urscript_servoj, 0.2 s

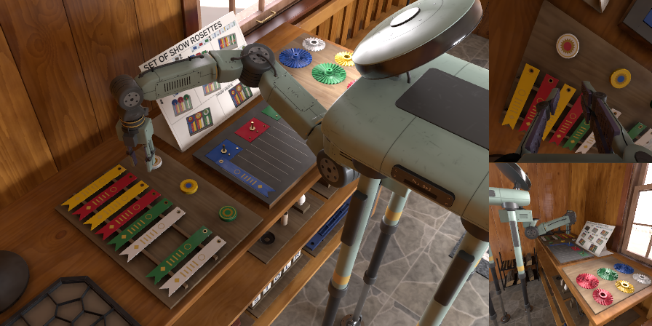R joints 13 109 -89 84 109 -93 -48, 708 287 103, -1 0 -100, -87 -49 1, 38. Torso joints 605. Base. Camera -161 848 1132, 45 -52 -72, -76 -65 0
servoj([0.2305, 1.8964, -1.5518, 1.4670, 1.9081, -1.6240, -0.8364])
rq_move(175)
set_torso([0.605])
set_base([0.000, 0.000, 0.0000])

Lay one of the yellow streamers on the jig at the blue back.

servoj([0.0983, 1.8867, -1.6055, 1.2628, 1.8905, -1.6301, -0.7416])
